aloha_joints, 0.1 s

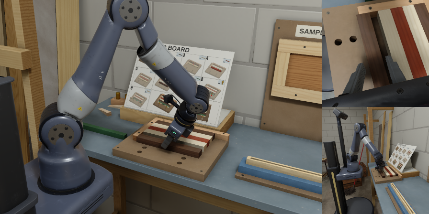R joints 48 36 101 33 64 18, 371 -181 62, 19 51 -84, 97 0 23, 43. Torso joints 507. Base. Camera -556 -619 601, 83 42 -38, 46 -89 2
[0.832, 0.626, 1.761, 0.572, 1.110, 0.322, 0.39, 0.507, 0.000, 0.000, 0.000]

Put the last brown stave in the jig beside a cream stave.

[0.841, 0.616, 1.779, 0.625, 1.085, 0.253, 0.39, 0.507, 0.000, 0.000, 0.000]
